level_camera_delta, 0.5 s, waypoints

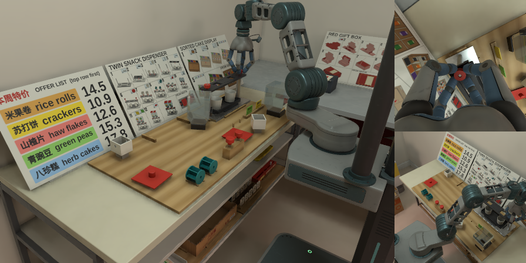R 215 438 1528, 0 100 0, -31 0 -95, 25, tips 0 -22 157, 22 0 157, 0 22 157, -22 0 157. Base. Camera 607, 1 45 89, 100 -2 0

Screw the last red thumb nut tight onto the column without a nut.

R501500500500633500481t500513494i480500490m500481490r520500490 B500500500
